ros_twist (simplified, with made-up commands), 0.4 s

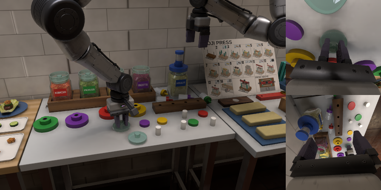R 160 -60 299, -1 1 -100, -98 17 1, 94. L 127 313 27, 0 0 -100, 9 100 0, 21. Base. Camera -581 598 515, 79 -43 -44, -47 -88 0

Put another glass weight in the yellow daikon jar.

right_twist: {linear: {x: 0.000, y: 0.000, z: 0.000}, angular: {x: 0.00, y: 0.00, z: 0.00}}
right_gripper: {position: 0.094}
left_twist: {linear: {x: 0.010, y: -0.003, z: 0.068}, angular: {x: 0.00, y: 0.00, z: 0.00}}
left_gripper: {position: 0.016}
cmd_vel: {linear: {x: 0.000, y: 0.000}, angular: {z: 0.000}}
